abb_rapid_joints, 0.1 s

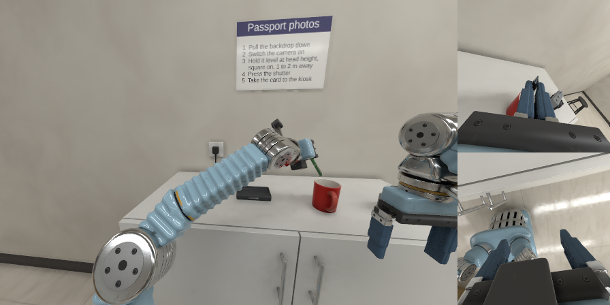R joints -30 -5 -13 73 -23 115 7, 344 -305 948, 0 0 -100, 0 -100 0, 94. L joints -21 39 58 57 -74 46 -125, 564 -192 1080, 73 -64 -23, -52 -74 43, 8. Torso joints 244. Camera 65 9 1200, 97 10 -23, 11 -99 0
T_ROB_R: MoveAbsJ [-29.5,-4.6,-13.3,73.2,-22.6,115.3,7.2], vmax, fine, tool0;
T_ROB_R: g_MoveTo 94.0;
T_ROB_L: MoveAbsJ [-21.2,38.6,58.5,56.8,-73.5,46.2,-124.6], vmax, fine, tool0;
T_ROB_L: g_MoveTo 8.2;
Set_torso [244.1];

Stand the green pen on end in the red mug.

T_ROB_L: MoveAbsJ [-24.0,39.9,56.7,55.8,-75.6,46.0,-123.8], vmax, fine, tool0;
T_ROB_L: g_MoveTo 0.2;
